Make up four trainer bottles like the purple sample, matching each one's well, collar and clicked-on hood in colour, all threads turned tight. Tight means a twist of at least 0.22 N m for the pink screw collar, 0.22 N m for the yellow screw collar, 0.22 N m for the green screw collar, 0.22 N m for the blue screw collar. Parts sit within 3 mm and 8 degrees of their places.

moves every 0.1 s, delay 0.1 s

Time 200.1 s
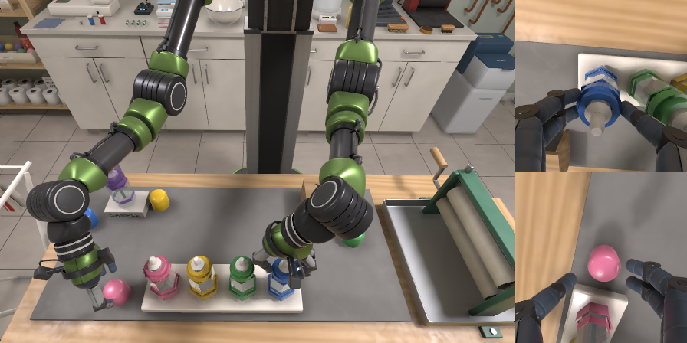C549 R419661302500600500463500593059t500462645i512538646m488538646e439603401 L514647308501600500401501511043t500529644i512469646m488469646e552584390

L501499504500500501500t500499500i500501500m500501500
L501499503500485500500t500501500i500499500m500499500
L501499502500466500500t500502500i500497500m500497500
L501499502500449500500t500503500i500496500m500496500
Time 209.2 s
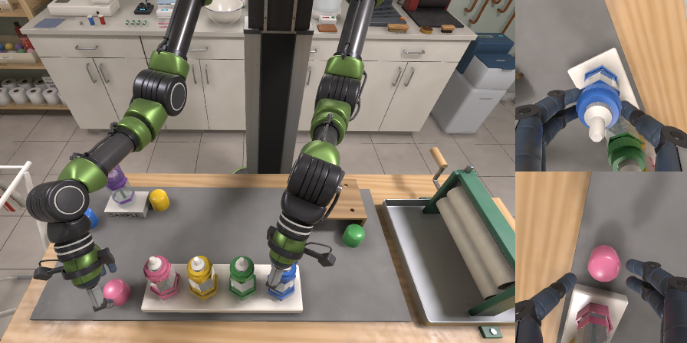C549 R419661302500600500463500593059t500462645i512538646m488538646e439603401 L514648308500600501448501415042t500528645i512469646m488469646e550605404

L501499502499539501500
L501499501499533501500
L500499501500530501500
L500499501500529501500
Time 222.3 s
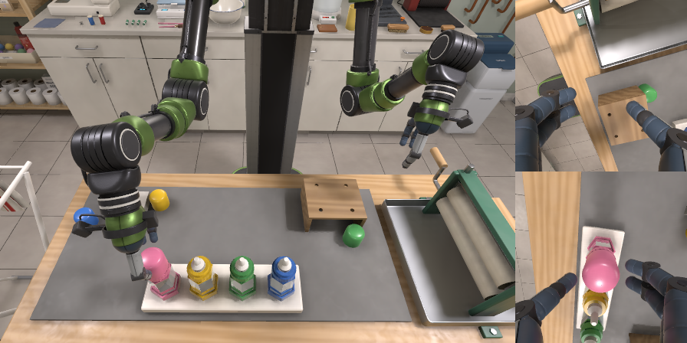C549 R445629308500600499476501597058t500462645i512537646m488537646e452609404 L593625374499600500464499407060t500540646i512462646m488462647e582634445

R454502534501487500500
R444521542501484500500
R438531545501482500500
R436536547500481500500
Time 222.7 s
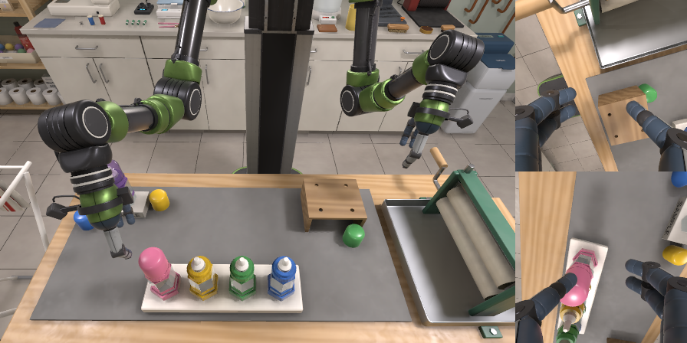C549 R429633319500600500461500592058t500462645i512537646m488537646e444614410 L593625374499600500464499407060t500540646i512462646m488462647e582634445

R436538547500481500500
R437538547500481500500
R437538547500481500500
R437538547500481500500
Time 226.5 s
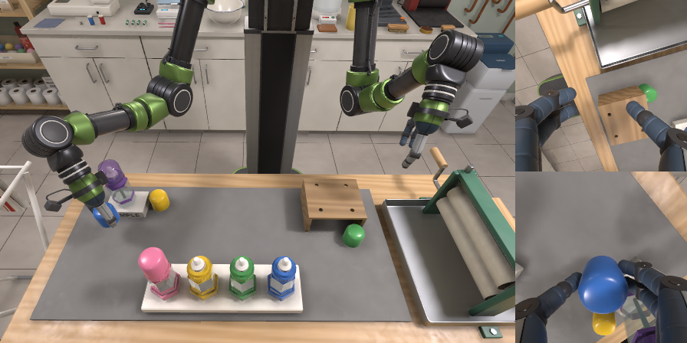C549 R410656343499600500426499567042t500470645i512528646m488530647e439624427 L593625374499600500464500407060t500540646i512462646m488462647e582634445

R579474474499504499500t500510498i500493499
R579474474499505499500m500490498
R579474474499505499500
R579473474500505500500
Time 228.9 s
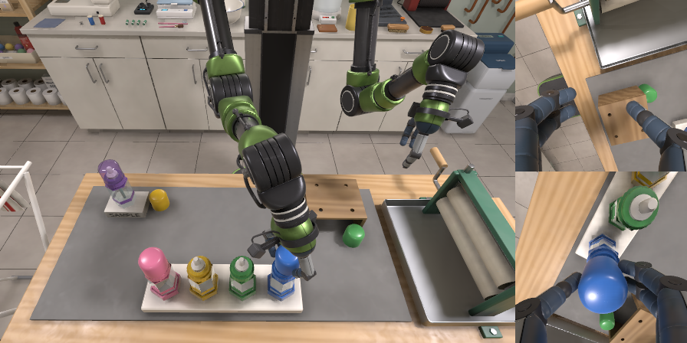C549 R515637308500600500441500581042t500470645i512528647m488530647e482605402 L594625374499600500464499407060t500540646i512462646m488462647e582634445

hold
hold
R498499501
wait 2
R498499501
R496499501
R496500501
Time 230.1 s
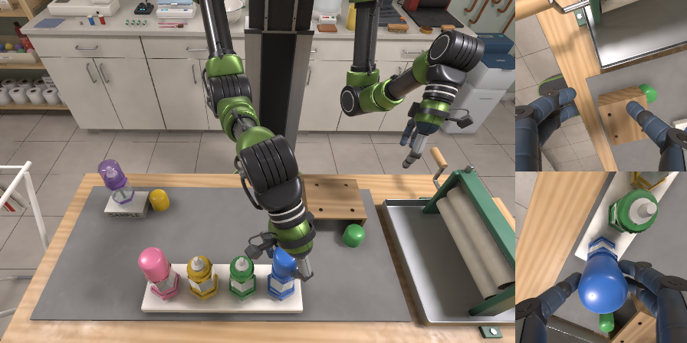C549 R514638307500600500441500581042t500470645i512528647m488530647e482605402 L594625374499600500464499407060t500540646i512462646m488462647e582634445

R499506501
R499506502
R499506502
R499506502
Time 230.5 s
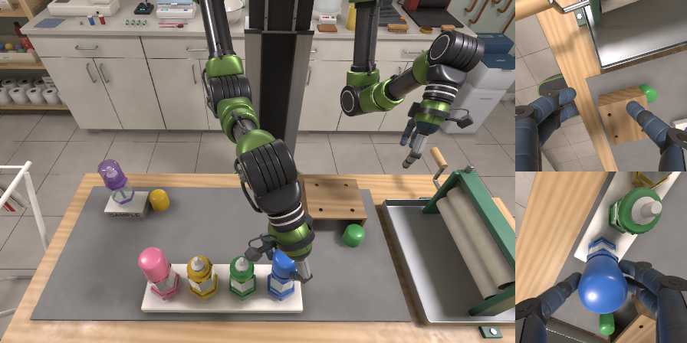C549 R514640307500600500441500581042t500470645i512528647m488530647e481606403 L594625374499600500464499407060t500540646i512462646m488462647e582634445

R499506501
R499506501
R499506501
R499507501
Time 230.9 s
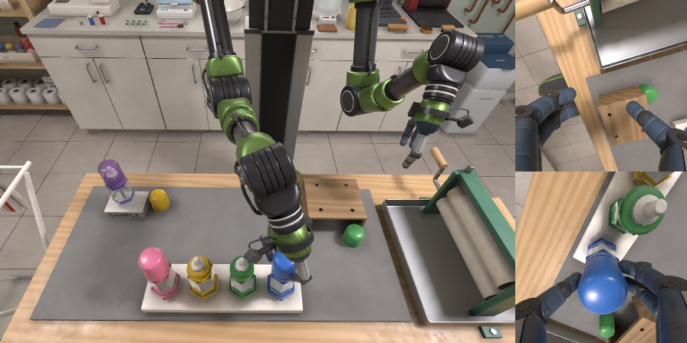C549 R514642307500600500441500581042t500470645i512528646m488530647e481606403 L594625374499600500464499407060t500540646i512462646m488462647e582634445

R499509501
R499509501
Rm500490498
R499500500t500510498i500493498
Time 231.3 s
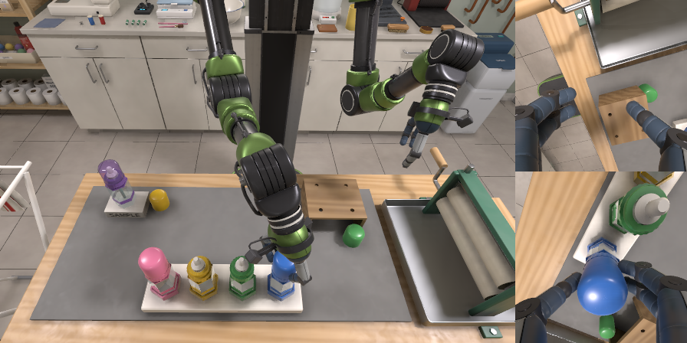C549 R514642307500600500441500581042t500470645i512528646m488530646e481606403 L594625374499600500464499407060t500540646i512462646m488462647e582634445

hold
R499500501
hold
hold
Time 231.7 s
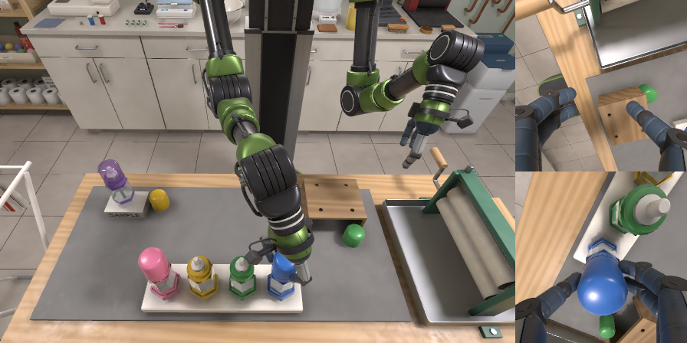C549 R514642307500600500441500581042t500470645i512528646m488530646e481606403 L594625374499600500464499407060t500540646i512462646m488462647e582634445

hold
Rt500509498i500494499m500491498
Rt500504500i500498500m500496500
Rt500499500i500501500m500501500
Rt500498500i500502500m500502500
Rt500497500i500503500m500503500
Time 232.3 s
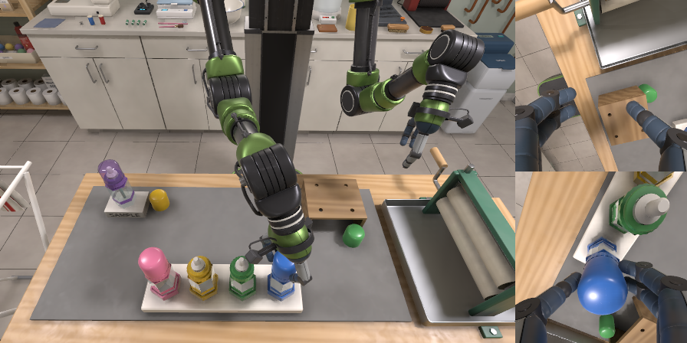C549 R514642307500600500441500581045t500469645i512530646m488532646e481606403 L594625374499600500464499407060t500540646i512462646m488462647e582634445

Rt500496500i500504500m500504500
Rt500494500i500507500m500505500
R499498502
hold
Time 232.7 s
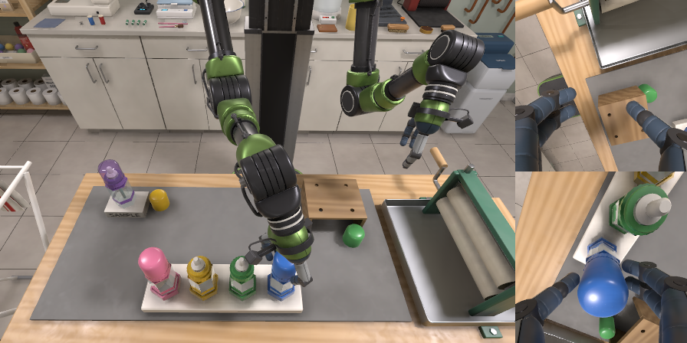C549 R514642307500600500441500581056t500463645i512535646m488536646e481606403 L594625374499600500464499407060t500540646i512462646m488462647e582634445

hold
hold
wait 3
R499498501
R499489501
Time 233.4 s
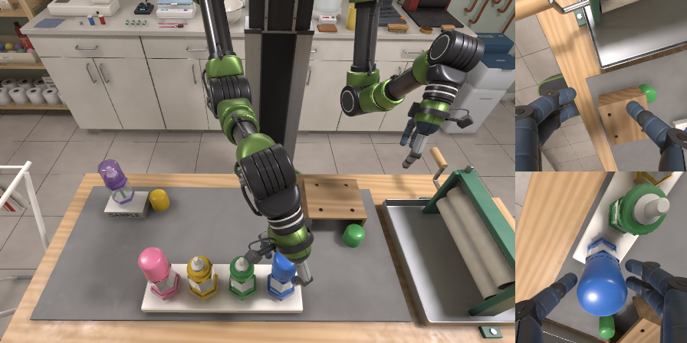C549 R514642307500600500441500581058t500462645i512537646m488537646e481606403 L594625374499600500464499407060t500540646i512462646m488462647e582634445

R499477501
R502460503500499501500
R505449506500497501500
R518461513500489500500
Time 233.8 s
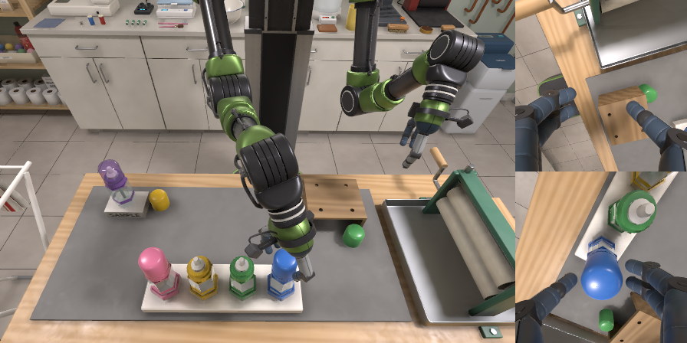C549 R515632308500600500441500581058t500462645i512537646m488537646e482604401 L594625374499600500464499407060t500540646i512462646m488462647e582634445

R531485523500480500500
R545512532501472500500
R554530537500466500500
R558540540500464500500
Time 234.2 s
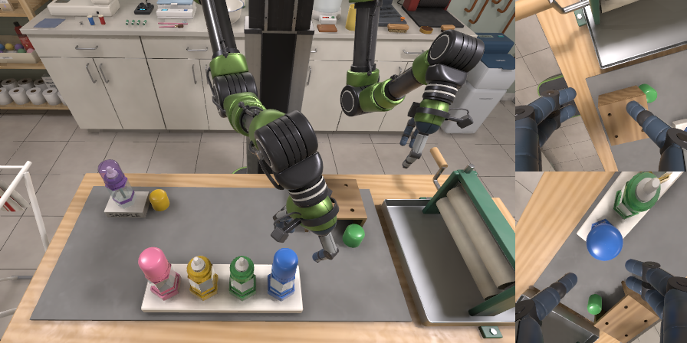C549 R524630314499600500425500566058t500462645i512537646m488537646e485604403 L594625374499600500464499407060t500540646i512462646m488462647e582634445

R560544542500462500500
R561545543500462500500
R561545543501462499500
R561545543501462499500
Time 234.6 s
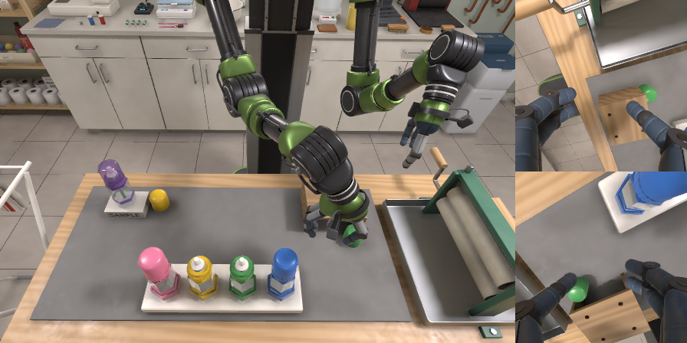C549 R546646329499600500403499526058t500462645i512537646m488537646e493609410 L594625374499600500464499407060t500540646i512462646m488462647e582634445

R560544542501462499500
R552538537500467499500
R541530530500474499500
R526519520500483499500
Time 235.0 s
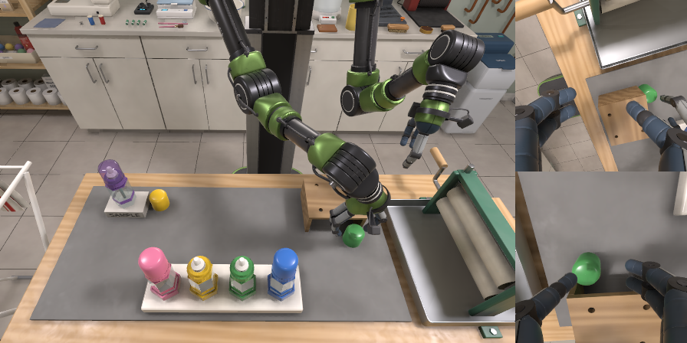C549 R562658340499600500400499492058t500462645i512537646m488537646e498608412 L594625374499600500464499407060t500540646i512462646m488462647e582634445

hold
hold
hold
R499500501
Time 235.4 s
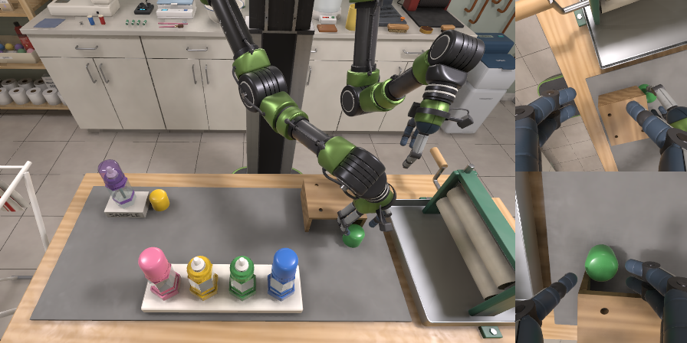C549 R567662343499600500402499481058t500462645i512537646m488537646e502606412 L594625374499600500464499407060t500540646i512462646m488462647e582634445

hold
hold
R499509501
R499520500
R499529500
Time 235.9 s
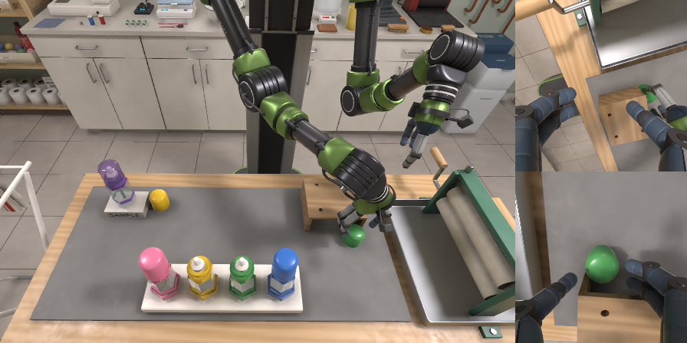C549 R567664343499600500402499481058t500462645i512537646m488537646e502606412 L594625374499600500464499407060t500540646i512462646m488462647e582634445

R499531500t500504500i500496500m500496500
R499527501t500505500i500495500m500495500
R499521501
R499513502t500505500i500495500m500495500
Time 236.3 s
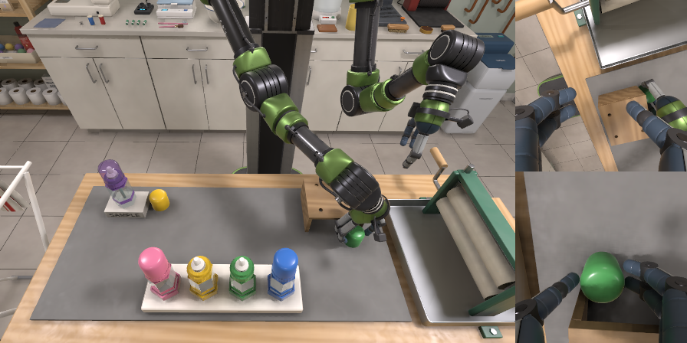C549 R567673343499600500402499481052t500466645i512534646m488534646e502605411 L594625374499600500464499407060t500540646i512462646m488462647e582634445

Rt500504500i500495500m500495500
Rt500501500i500499500m500499500
Rt500509498i500494499m500493499
Rt500518495i500487497m500486497
Rt500524492i500482495m500481495
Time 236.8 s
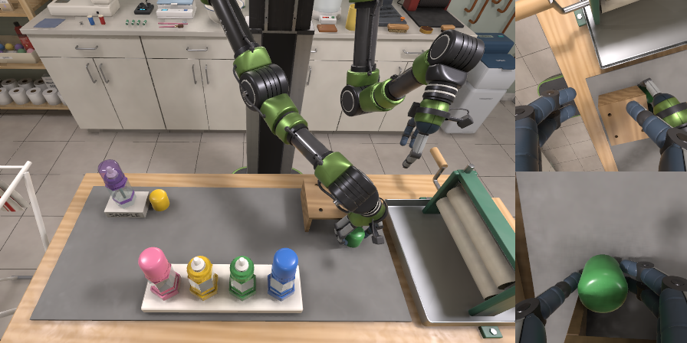C549 R567675343499600500402499481043t500470645i512530646m488531646e503604411 L594625374499600500464499407060t500540646i512462646m488462647e582634445

R498499501t500520494i500484496m500483496
R498498499
R498496496t500518495
R499485493t500517496i500486497m500484497
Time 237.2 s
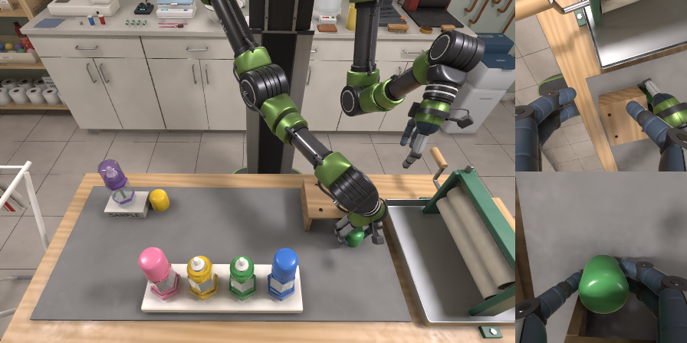C549 R567675343499600500402499481042t500471644i512529646m488531646e503604411 L594625374499600500464499407060t500540646i512462646m488462647e582634445

R499472492t500516496m500485497
R500452494i500487497
R499436497t500515496m500486497
R494428498500501500500i500488498
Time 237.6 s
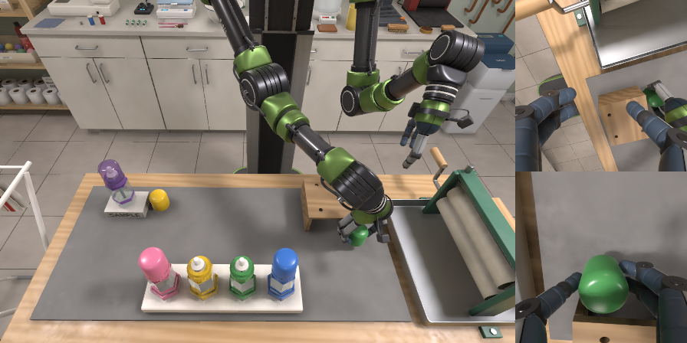C549 R567666340500600500402500481042t500471644i512529646m488530646e503602410 L594625374499600500464499407060t500540646i512462646m488462647e582634445

R486429496500503500500t500514497m500487497
R469440489500507500500
R453453482500511500500
R440463476500514500500i500489497
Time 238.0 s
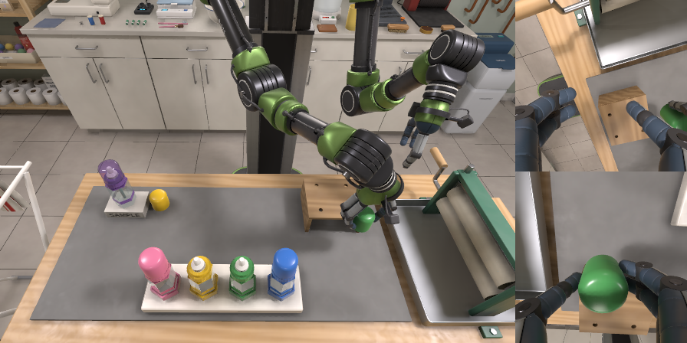C549 R560643337500600499401500487042t500471645i512529646m488530646e499604408 L594625374499600500464499407060t500540646i512462646m488462647e582634445

R433469474500515500500t500513497m500488498
R429471473500516500500i500490498
R428472472500517500500
R427472472500517500500t500512497m500489497
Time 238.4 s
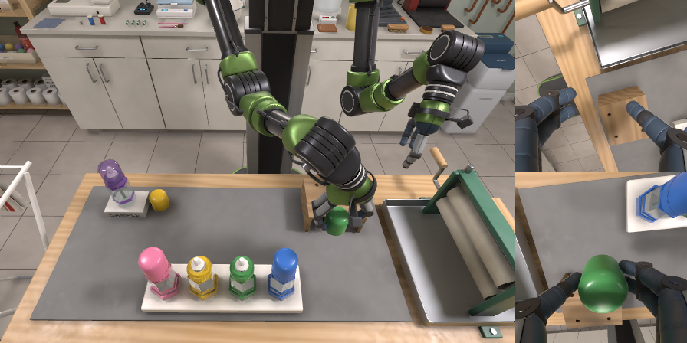C549 R541635329500600499400500502042t500471645i512529646m488530647e492605406 L594625374499600500464499407060t500540646i512462646m488462647e582634445

R427472471500517501500
R427473471500517501500
R427473471500517501500
R428474472500517500500
